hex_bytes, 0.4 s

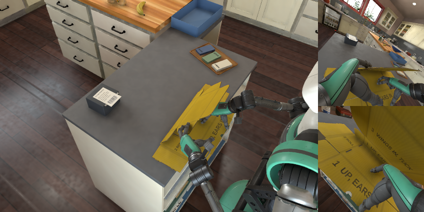R 257 996 744, 0 100 0, -94 0 35, 96, tips 15 -12 123, 24 103 125, 7 114 124, -10 40 66, -21 39 59. L 156 874 609, 52 38 77, 83 1 -56, 96, tips 15 12 123, 24 -100 126, 6 -107 125, -10 -40 66, -21 -39 60. Base. Camera 1871, 0 76 65, 100 0 0

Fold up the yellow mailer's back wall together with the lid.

8038077FD7F07FC8000008008008007FF8117FC7FE7AE8128008008008008008008C85F37AA8008008000008008008007FE7D67F6800800800800800800800800800800800800
